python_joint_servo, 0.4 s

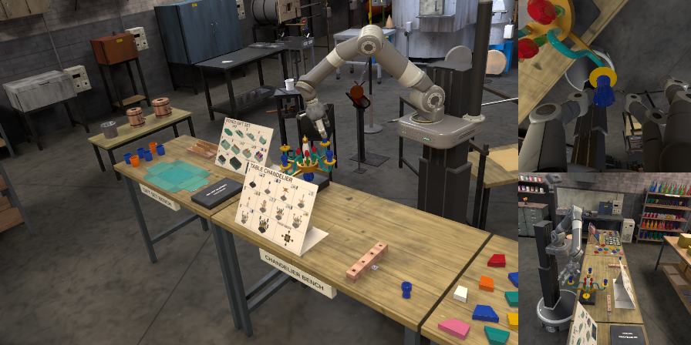R joints 20 37 -39 100 -5 75 39, 355 -392 1114, -23 11 -97, -57 -82 5, 25, tips 0 -26 175, 30 94 176, 0 22 178, -30 95 176. Torso joints 916. Base. Camera 1587 1199 1958, -41 -79 -46, -84 52 -14
arm.servo_j([0.353, 0.645, -0.677, 1.753, -0.083, 1.307, 0.688])
arm.gripper.move(0.025)
arm.move_thumb(0.000, -0.026, 0.175)
arm.move_index(0.030, 0.094, 0.176)
arm.move_middle(0.000, 0.022, 0.178)
arm.move_ring(-0.030, 0.095, 0.176)
torso.move(0.916)
base.move(0.000, 0.000, 0.000)

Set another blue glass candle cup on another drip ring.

arm.servo_j([0.346, 0.645, -0.675, 1.771, -0.071, 1.285, 0.698])
arm.gripper.move(0.011)
arm.move_thumb(0.000, -0.008, 0.169)
arm.move_index(0.030, 0.094, 0.177)
arm.move_middle(0.000, -0.008, 0.165)
